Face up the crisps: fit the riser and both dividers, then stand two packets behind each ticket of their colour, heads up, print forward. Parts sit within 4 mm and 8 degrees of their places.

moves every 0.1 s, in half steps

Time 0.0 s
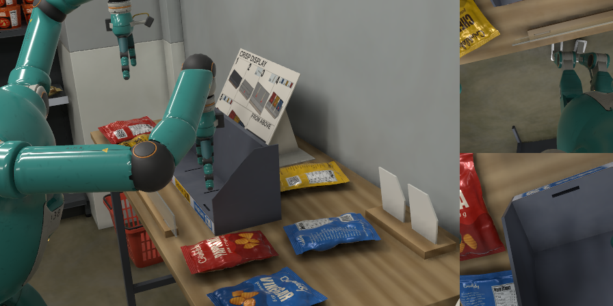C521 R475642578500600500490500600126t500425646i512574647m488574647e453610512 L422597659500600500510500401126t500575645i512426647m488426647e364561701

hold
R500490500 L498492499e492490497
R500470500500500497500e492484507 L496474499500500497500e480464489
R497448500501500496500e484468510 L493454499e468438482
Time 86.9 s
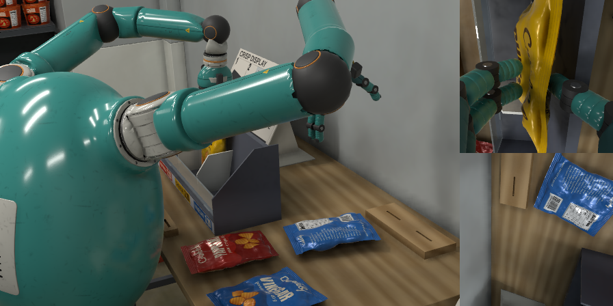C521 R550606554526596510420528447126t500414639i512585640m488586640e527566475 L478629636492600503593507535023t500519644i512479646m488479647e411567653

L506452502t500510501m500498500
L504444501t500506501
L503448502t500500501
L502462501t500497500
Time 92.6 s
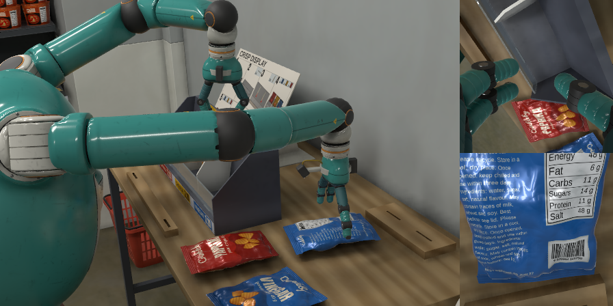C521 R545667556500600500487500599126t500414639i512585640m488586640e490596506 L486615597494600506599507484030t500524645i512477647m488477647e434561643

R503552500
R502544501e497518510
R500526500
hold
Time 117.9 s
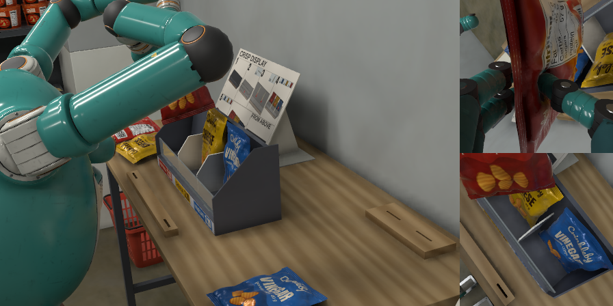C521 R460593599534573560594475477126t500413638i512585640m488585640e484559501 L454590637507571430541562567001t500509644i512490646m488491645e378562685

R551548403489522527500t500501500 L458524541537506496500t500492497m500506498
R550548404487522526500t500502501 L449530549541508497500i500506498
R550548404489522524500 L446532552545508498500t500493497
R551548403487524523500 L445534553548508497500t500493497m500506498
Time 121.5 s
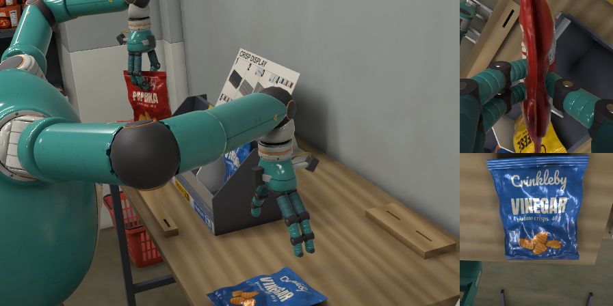C521 R510642501500600500546500411126t500414639i512585640m488585640e464578443 L433610666499600500557501582006t500512646i512489647m488489647e361562686

L557504509498502503500
L565504508499502502500
L565504505499502502500
L560510504500504500500
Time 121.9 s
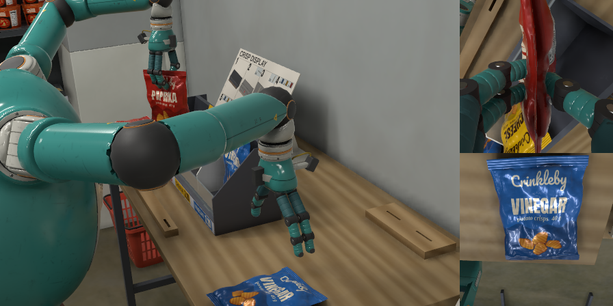C521 R510642501500600500546500411126t500414639i512585640m488585640e464578443 L446611668496600498558504581006t500512646i512489647m488489647e375561685

L555518505500508500500e550498491
L545526508502514501500
L537530509503520500500
L525534510501526498500
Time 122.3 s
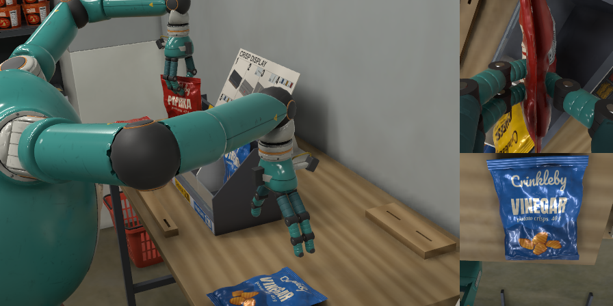C521 R511642501500600500546500411126t500414639i512585640m488585640e464578443 L456617670496600500568503573006t500512646i512489647m488489647e385562684

L515536510500532500500
L513534510500534500500
L513530510499536502500
L513526510499534504500
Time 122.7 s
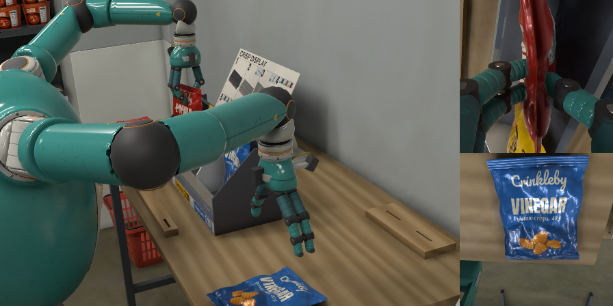C521 R510642501500600500546500411126t500414639i512585640m488585640e464578443 L458624672495600500584505554006t500512646i512489647m488489647e388565684

L514522508499532504500
L517522508498528506500
L517522508498524506500
L515520507497518508500
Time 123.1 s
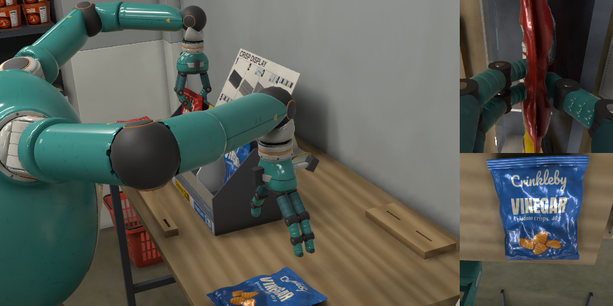C521 R510642501500600500546500411126t500414639i512585640m488585640e464578443 L462629674490600500593509536006t500512646i512489647m488489647e393568683

L513516506497512508500
L510512503498508506500
L506510502
L504510501
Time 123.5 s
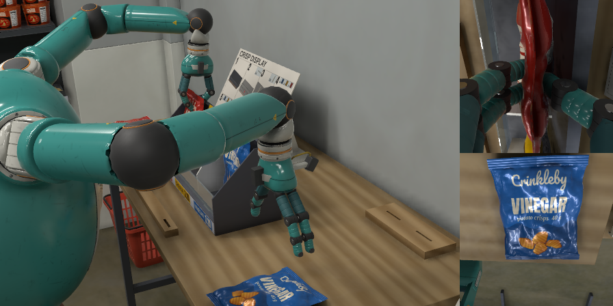C521 R510642501500600500546500411126t500414639i512585640m488585640e464578443 L463631674487599499594513531003t500509645i512489647m488488647e397569682

L503510500500500503500
hold
L502508501
Lt500502501
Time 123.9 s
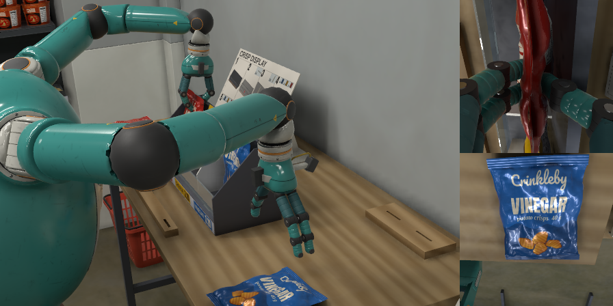C521 R510642501500600500546500411126t500414639i512585640m488585640e464578443 L463631674486599499594513531003t500508644i512488647m488488647e398570682

hold
hold
hold
hold
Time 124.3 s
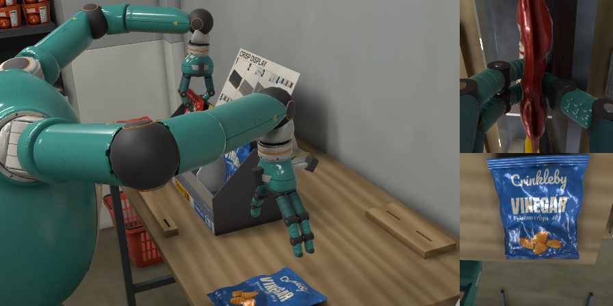C521 R510642501500600500546500411126t500414639i512585640m488585640e464578443 L463631674486599499594513531003t500508644i512488647m488488647e398570682

hold
hold
L502506501t500503501i500501499m500501499
Lt500508501i500496499m500497499
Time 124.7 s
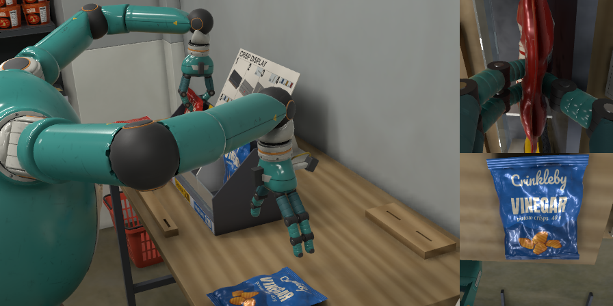C521 R510642501500600500546500411126t500414639i512585640m488585640e464578443 L463631674486599499594513531004t500508644i512488647m488487647e398570682

L503504502t500514501i500490499m500491499
L503502502t500516501i500489499m500491499
L506486502t500518502i500491500m500492499
L508470503t500518503i500496500
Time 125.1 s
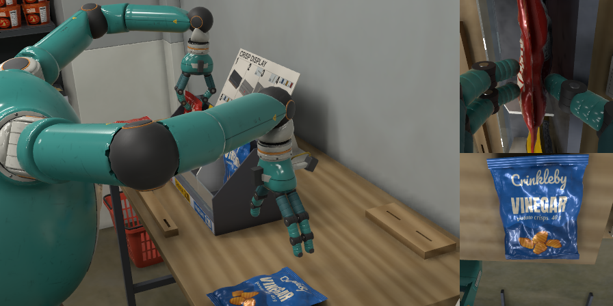C521 R510642501500600500546500411126t500414639i512585640m488585640e464578443 L463629674486599499594514531023t500517644i512477646m488478646e398569682

L510454503t500517502m500498500e506478489
L508444503t500514502
L504448501t500506501
L502462501t500496500
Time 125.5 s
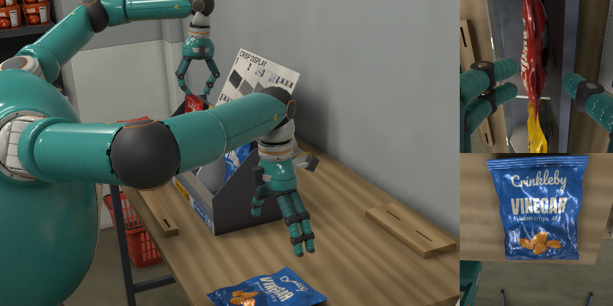C521 R510642501500600500546500411126t500414639i512585640m488585640e464578443 L464618675486599499594514531038t500531646i512477646m488476646e399565680

L502480501t500493500m500501500
hold
L500500500
hold
R498504499 Lt500499500
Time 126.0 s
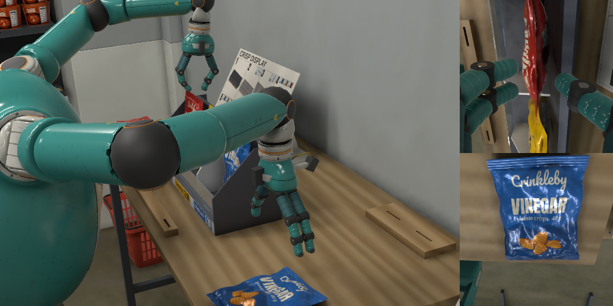C521 R510642501500600500546500411126t500414639i512585640m488585640e464578443 L464616675486599499594514531031t500525646i512477646m488477646e399564680

R491522495
R482542491
R472564483
R468580480
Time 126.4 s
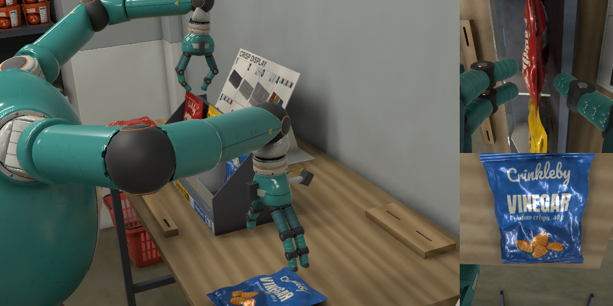C521 R507650499500600500546500411126t500414639i512585640m488585640e462579441 L464616675486599499594514531030t500524646i512477646m488477646e399564680

R469584481500502500500
R476582486e497510495
R486572492
R496560499
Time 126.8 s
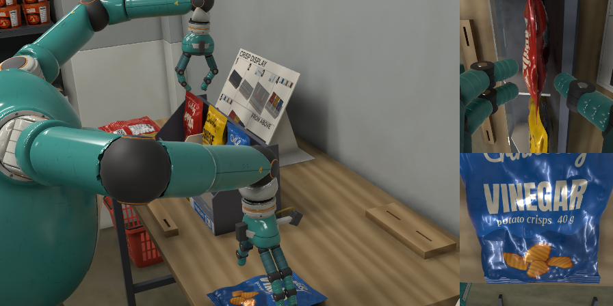C521 R502667496500600500545500411126t500414639i512585640m488585640e461582439 L464616675486599499594514531030t500524646i512477646m488477646e399564680

R498554499
R500544500
R500526500
hold
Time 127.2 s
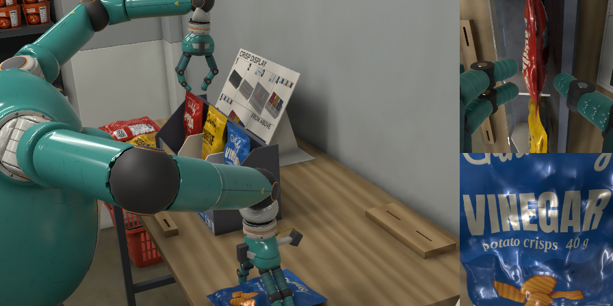C521 R501677496500600500545500411126t500414639i512585640m488585640e463586440 L464616675486599499594514531030t500524646i512477646m488477646e399564680

hold
hold
hold
hold
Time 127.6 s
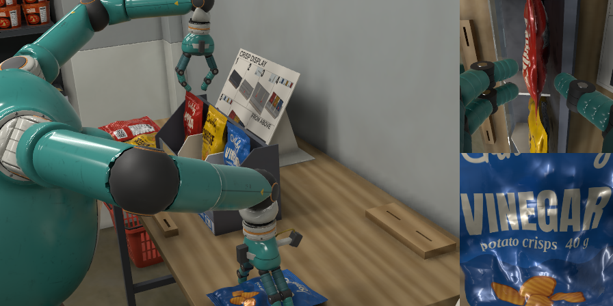C521 R501677496500600500545500411126t500414639i512585640m488585640e463586440 L464616675486599499594514531030t500524646i512477646m488477646e399564680

R502500501
hold
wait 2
R500498500t500508505i500492505m500491505 L504498488497496500500t500509500i500491500m500491500
Rt500511507i500488507m500488507 L507496478493492502500t500515500i500485500m500485500
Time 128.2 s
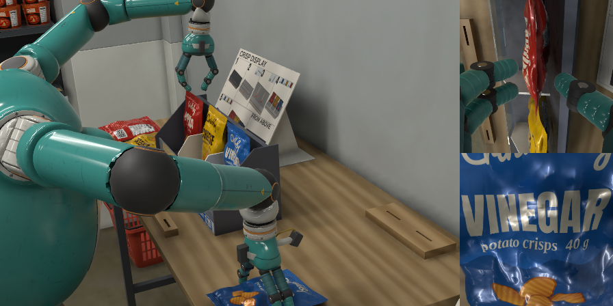C521 R502676496500600500545500411126t500416640i512584641m488584641e463586440 L465616674486599498594514532033t500526646i512476646m488476646e399564679

Rt500511506i500488506m500488506 L510494472490490503500
R500500500498500499500t500510502i500488503m500489503 L510494467490488503500
R498502499t500509501i500489502m500489502 L513492462488484503500
Rt500506501i500488501m500487501 L515490456486482504500
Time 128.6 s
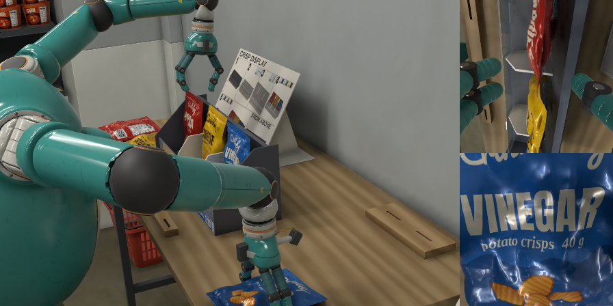C521 R502676496501600500545499411126t500427645i512570646m488570646e463586440 L467615667485598489590519539059t500539646i512463646m488463646e403564678

Ri500492501m500489500 L517490450485482506500
Rt500506501m500494500 L519490444482480506500
Rt500512501i500494501m500493501 L520488439481478508500
Rm500495501 L520488439481478508500
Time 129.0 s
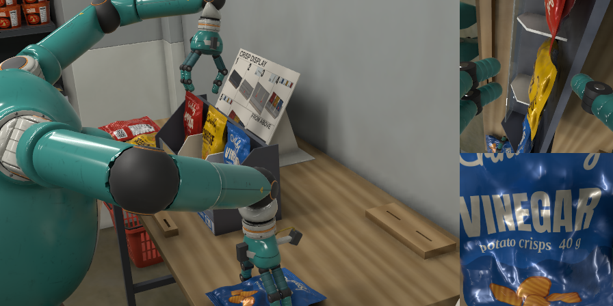C521 R502676496501600499545499411119t500429645i512566646m488564646e463586440 L471613656483596476584527548059t500539646i512462646m488463646e408565675

R500502500t500506501i500494501 L520488436480478509500
R501498498t500502501i500497501m500496501 L520488436480478512500
R501484498t500506502i500494501m500493501 L520488439480480512500e524500483
R500466500t500511503i500490502m500490502 L520488439481480511500
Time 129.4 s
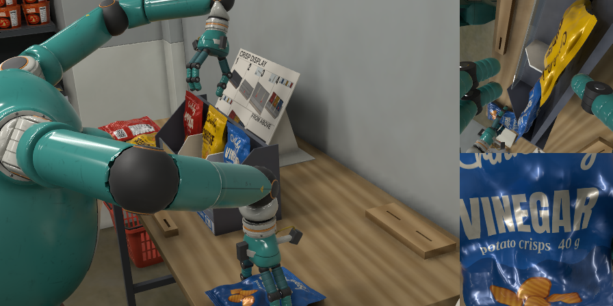C521 R502675496500600500545499411113t500432645i512564646m488562646e463585440 L476610641481588458571543556059t500539646i512462646m488463646e414566671

R497450500t500513503i500489502m500490502 L518486438482480514500
R498436503503498500500t500511502m500491501 L520486436480480515500
R494426518504490501500t500509501i500493501m500492501 L520492436480480515500
R489420540508482499500i500493500 L520490436480480515500
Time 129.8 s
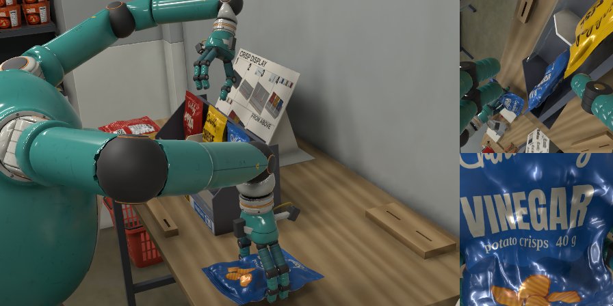C521 R501661498501600501548501412099t500440647i512558647m488555647e460580439 L480607626479579443557557559059t500539646i512462646m488463646e419568668

R481422566514470498500t500508500i500492500m500493500 L520488439482482516500
R475428587518462496500t500508500i500492500m500493500 L520490439481482518500
R473432596521458493500t500506500i500494500m500494500 L520490439481482518500
R471430597522456492500t500504500m500496500e519486521 L520490436482484519500
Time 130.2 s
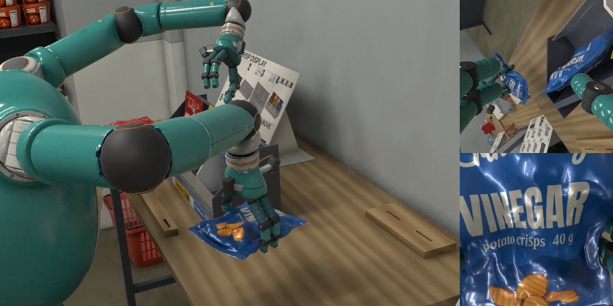C521 R496645515502599514569509428093t500443646i512554647m488552647e462578441 L485604613479567429541572556059t500539646i512462646m488463646e424571664

R470430599522456492500t500503500i500496500 L520488436482484519500
R471430597521458489500t500503500i500497500m500497500 L520488436482484519500
R472434593520460488500t500503500 L517492440482486519500
R473438589520462488500m500498500 L516494438482488519500
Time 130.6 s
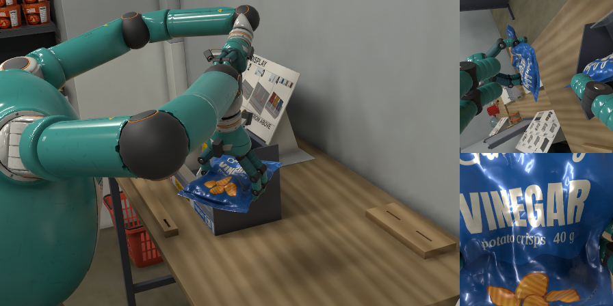C521 R490630537503595530589511455095t500441646i512555647m488552647e468576447 L489601599478554419524584550059t500539646i512462646m488463646e429574659

R478446577517468488500t500503500i500497500 L514494440484490518500
R483454563514474488500 L512496440485490516500
R487464548512480492500 L503508438491492511500
R490474535509486495500t500503501 L491522434495496506500
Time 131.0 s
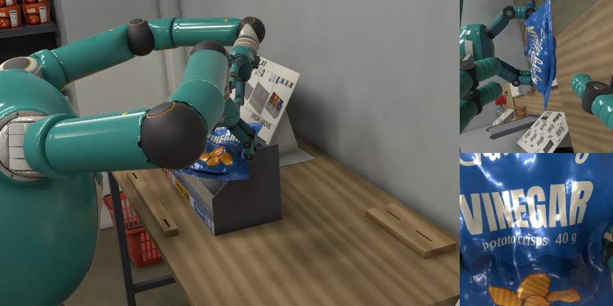C521 R486620550504592540596507474097t500440645i512555646m488553647e473576454 L492600587478544413511590542059t500539646i512462646m488463646e433578655

R495488519504492498500 L484528436
R498496506m500498500 L483528441
Ri500497501 L486524450
L488520460
